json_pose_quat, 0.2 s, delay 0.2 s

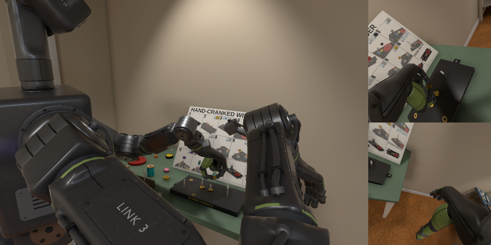R 433 -332 967, -1 0 -100, 100 1 -1, 96, tips 15 -12 123, 21 106 124, 4 106 125, -13 107 122, -28 104 102. L 504 -8 867, -1 0 -100, -99 12 1, 4, tips 18 -33 106, 18 -59 108, 7 -44 65, -10 -42 58, -22 -41 52. Base. Camera 17 -589 1264, 52 82 -24, 85 -53 -1
{"right": {"position": [0.433, -0.332, 0.967], "rotation": [0.004, -0.705, -0.709, 0.002], "gripper": 0.096, "thumb": [0.015, -0.012, 0.123], "index": [0.021, 0.106, 0.124], "middle": [0.004, 0.106, 0.125], "ring": [-0.013, 0.107, 0.122], "little": [-0.028, 0.104, 0.102]}, "left": {"position": [0.504, -0.008, 0.867], "rotation": [0.002, 0.663, -0.749, -0.004], "gripper": 0.004, "thumb": [0.018, -0.033, 0.106], "index": [0.018, -0.059, 0.108], "middle": [0.007, -0.044, 0.065], "ring": [-0.010, -0.042, 0.058], "little": [-0.022, -0.041, 0.052]}, "base": [0.000, 0.000, 0.000]}

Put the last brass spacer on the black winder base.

{"right": {"rotation": [0.003, -0.705, -0.709, 0.002]}, "left": {"position": [0.525, -0.060, 0.871], "rotation": [0.003, 0.667, -0.745, -0.002], "gripper": 0.000, "thumb": [0.018, -0.036, 0.105], "index": [0.019, -0.055, 0.106]}}
